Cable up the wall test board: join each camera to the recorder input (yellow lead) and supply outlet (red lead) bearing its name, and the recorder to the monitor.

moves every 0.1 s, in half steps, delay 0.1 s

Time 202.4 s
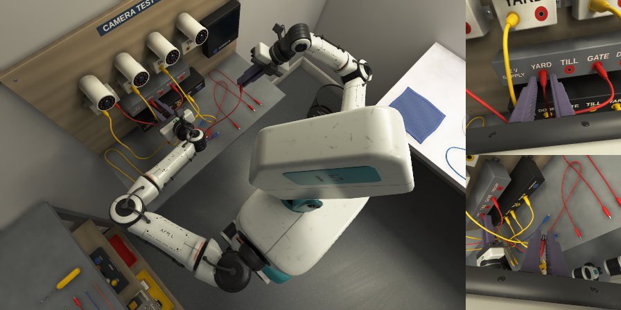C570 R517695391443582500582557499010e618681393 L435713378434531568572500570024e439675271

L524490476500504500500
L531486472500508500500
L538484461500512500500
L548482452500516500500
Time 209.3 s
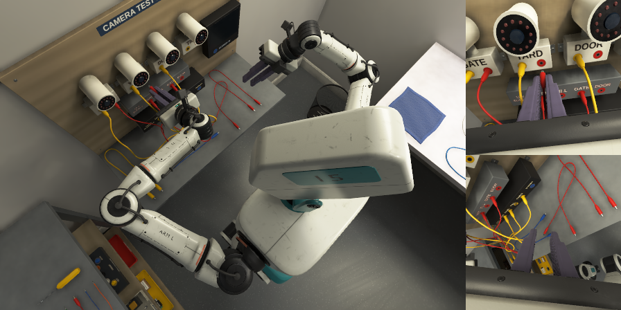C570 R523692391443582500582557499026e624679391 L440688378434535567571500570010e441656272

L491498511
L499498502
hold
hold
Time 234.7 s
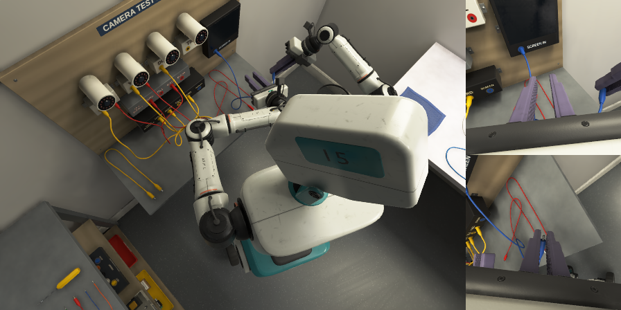C570 R554724427442582500582558498011e640686371 L531710410463538585592500540024e483687335

L608510523504554501500
L593518538504548501500
L567526540502536501500
L537530532500520500500
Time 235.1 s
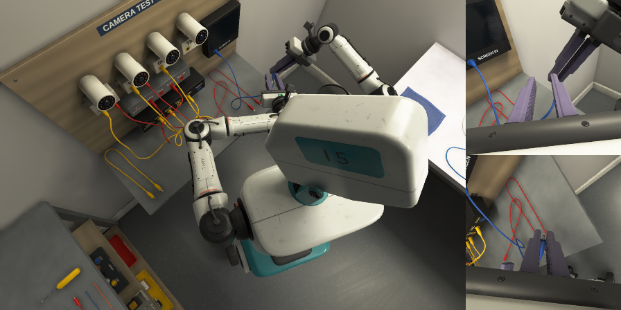C570 R554724427443582500582557498011e640686371 L552712415496535593600500505028e481687335

L515526522500508500500
hold
L501504504
hold
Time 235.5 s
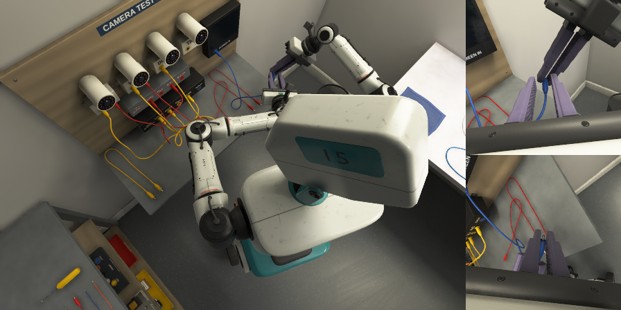C570 R554724427443582500582557498011e640686371 L555717418501535594600500499028e482689335

L500500500
L501506502500502500500
L500518508500504500500
L500526513
L500524513500502500500
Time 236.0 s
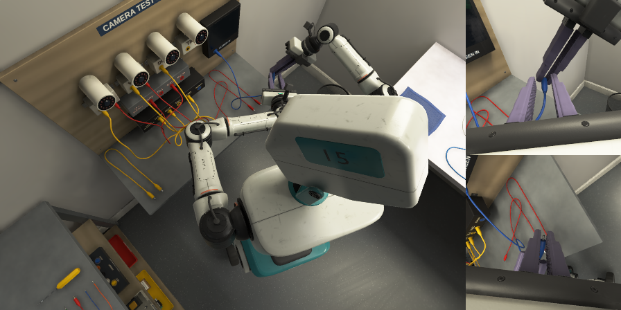C570 R554724427443582500582557498011e640686371 L555718419502535594600500497028e482690334

L501520510
L500516508500502500500
L500510506
hold
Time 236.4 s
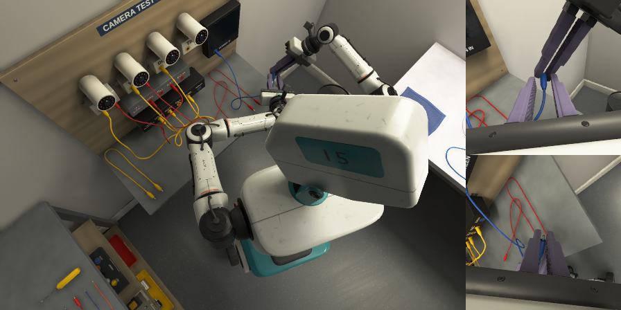C570 R554724427443582500582557498011e640686371 L555723422503535594600500496028e482692334

L500502500500500500472
hold
L500500500
hold
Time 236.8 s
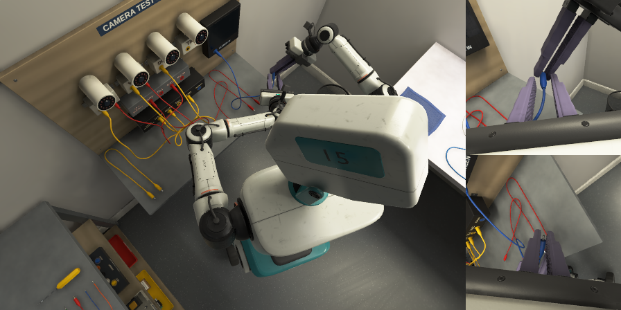C570 R554724427443582500582557498011e640686371 L555724422504535594600500496020e482692334

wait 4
R500500500500500500515
hold
hold
hold
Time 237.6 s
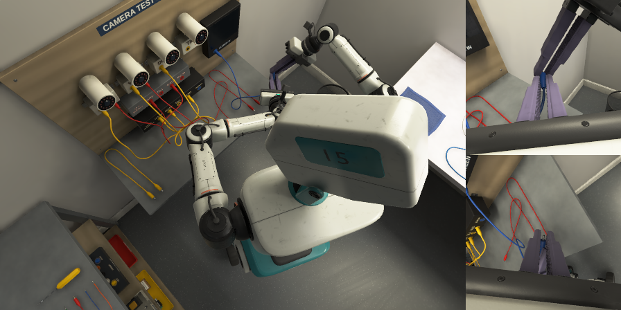C570 R554724427443582500582557498021e640686371 L555724422504535594600500496011e482692334

hold
hold
R506494505
R517484514
R526480511
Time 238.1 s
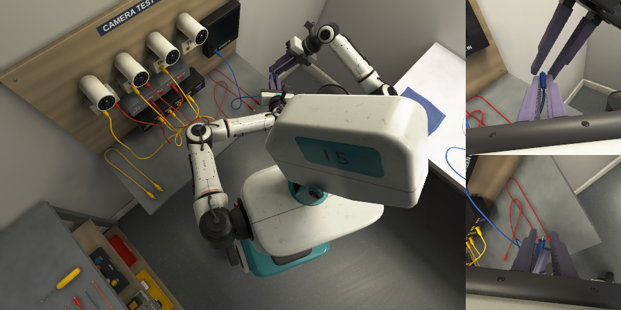C570 R555723428443582500582557498026e640686371 L555723422504535594600500496011e482692334

R529490493
R525496486 L491502497500496500500
L474506491500490500500
L450512486500484500500
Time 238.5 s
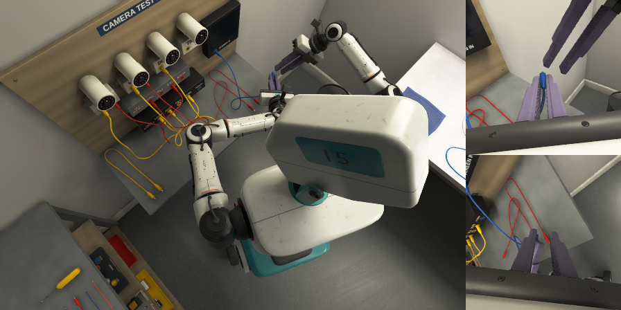C570 R561721427442582501582558498026e644685370 L554724422502535594600500498011e482692334

L427516481500476500500
L411520475500468500500
L401522470500464500500
L394524468500462500500
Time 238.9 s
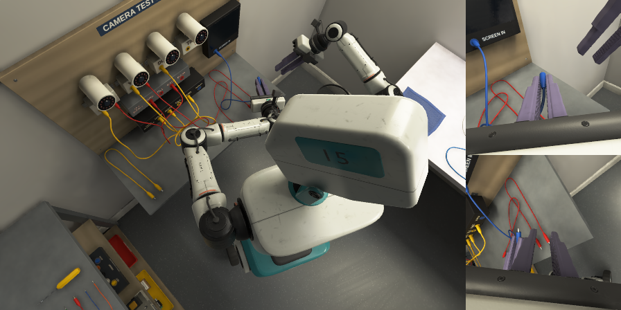C570 R560721427442582500582558498026e644685370 L537727417484535592599500517011e477695332

L391524466500462500500
L393524466500462500500
L393524466501462502500e479512486
L393524466501462502500
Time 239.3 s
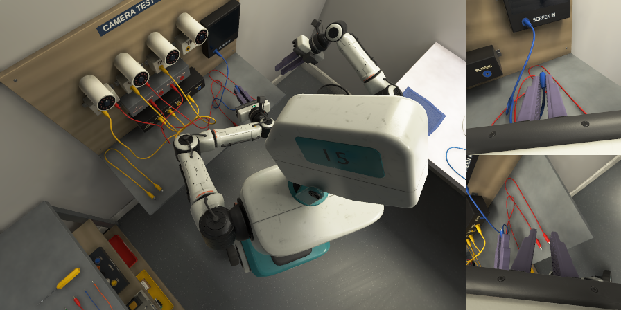C570 R560721427442582500582558498026e644685370 L513733410459535584590500544011e471700328

L393524464500462500500
L400520474500466500500
L412516492500472500500
L429510507500482500500
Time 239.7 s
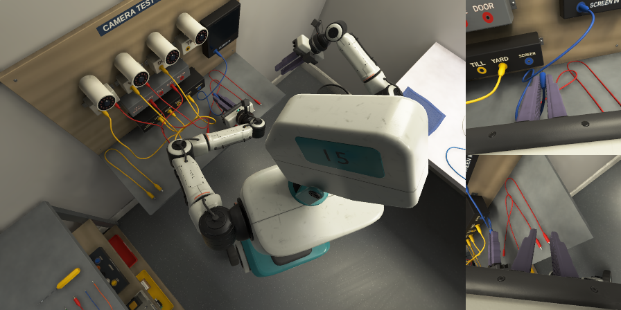C570 R560721427443582500582557498026e644685370 L494737404440535572577500563011e466702324

L452504521
L473500521
hold
hold
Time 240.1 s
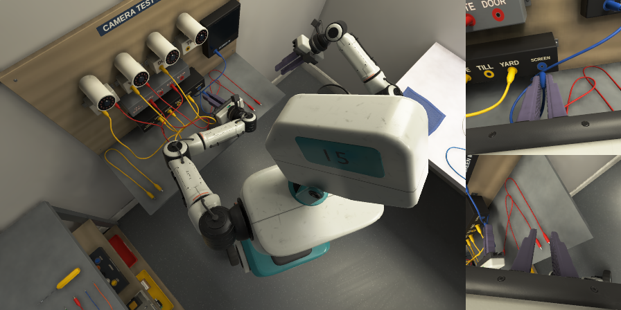C570 R560721427443582500582557498026e644685370 L482739407435535567572500570011e463702322

hold
L501500502
hold
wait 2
L513502488
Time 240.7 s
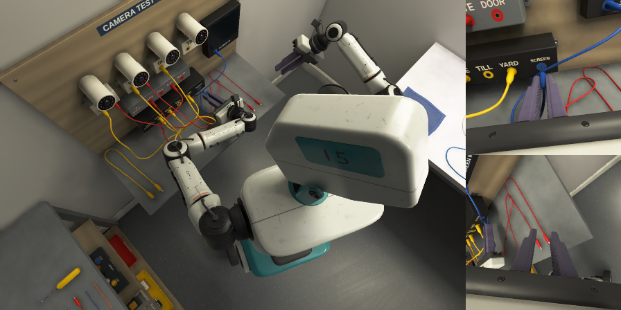C570 R560721427443582500582557498026e644685370 L482738407435535568572500569011e463702322

L526506475
L529508470
L525506473
L516504483
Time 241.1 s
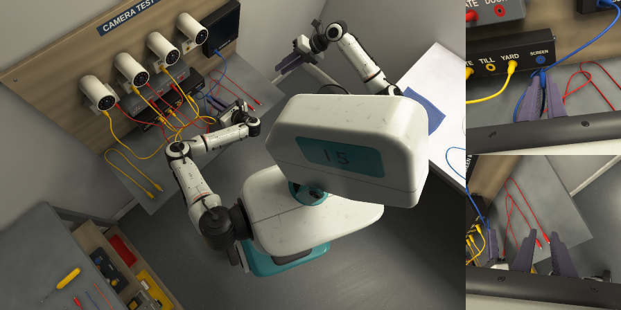C570 R560721427443582500582557498026e644685370 L486739403435535568572500569011e464704322

hold
hold
hold
L501500498496512499500
L504500493493526496500
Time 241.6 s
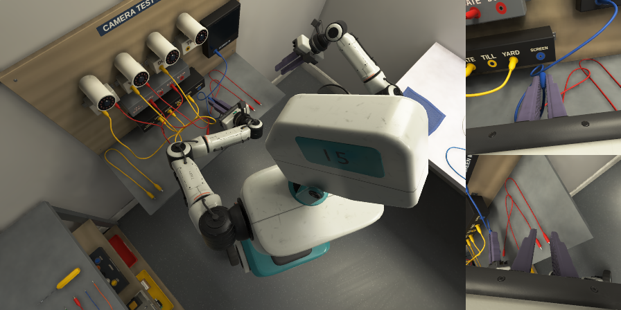C570 R560721427443582500582557498026e644685370 L488740401435535568572500569011e465704322

R499500498 L505500488490534495500
L507500488488536493500
L507500488488538493500
L506500486489538493500e433464454
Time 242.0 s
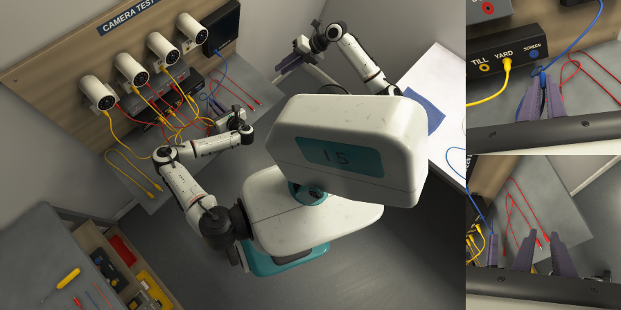C570 R560721427443582500582557498026e644685370 L489740399453542578586502551011e453700316

R500500500 L506500486490534495500
L507500488492530494500
L504500493494518495500
L501500498
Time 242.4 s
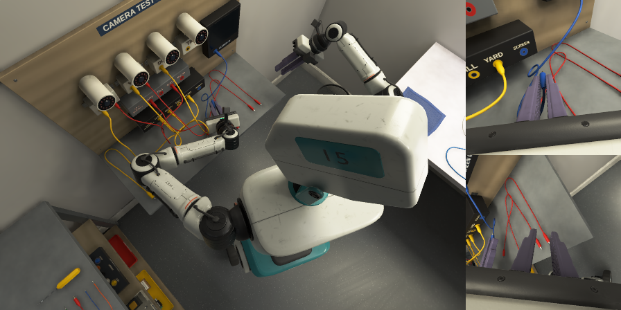C570 R560721427442582500582558498026e644685370 L491740396476549584596500527011e440694306

hold
hold
L493488504502488501500
L486476509502478501500
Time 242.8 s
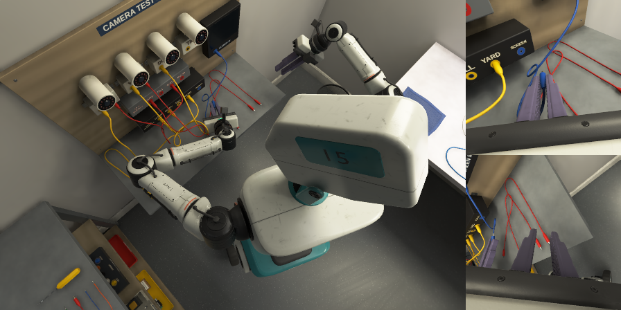C570 R561721427443582500582557498026e644685370 L491740396479550584597500525011e439693305

L484478515505470503500
L481484520507466504500
L484492522508466506500
L482500524508466506500
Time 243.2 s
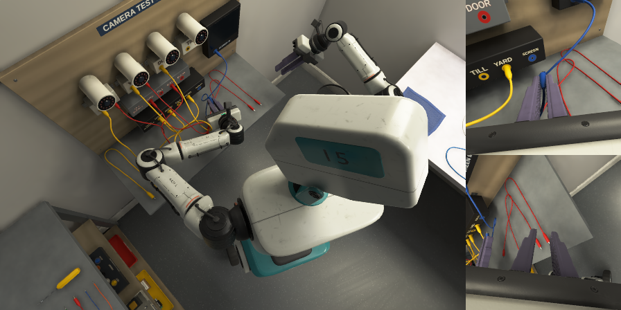C570 R560721427443582500582557498026e644685370 L488735399461547579590500544011e446695313

L483506526511468507500
L484510528511472507500
L485514526511478507500
L486514521508484506500
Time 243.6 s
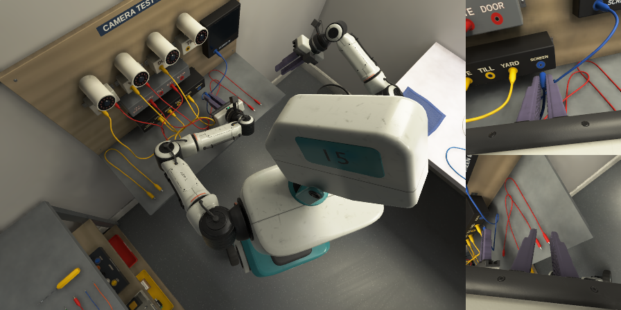C570 R560721427443582500582557498026e644685370 L484736404441539570577501564011e459699321

L491508511506492505500
hold
hold
L500500500
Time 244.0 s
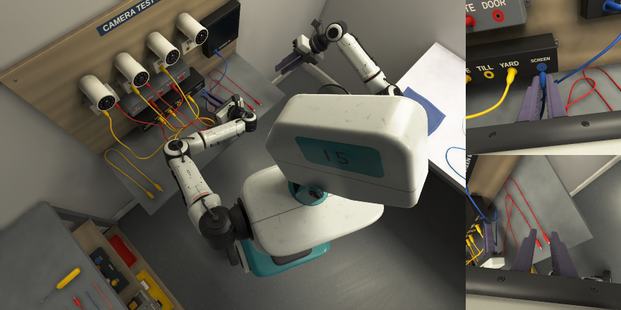C570 R560721427443582500582557498026e644685370 L482738407434534567571500570011e463701323

hold
L494500506498502499500
L489500512
L487500512
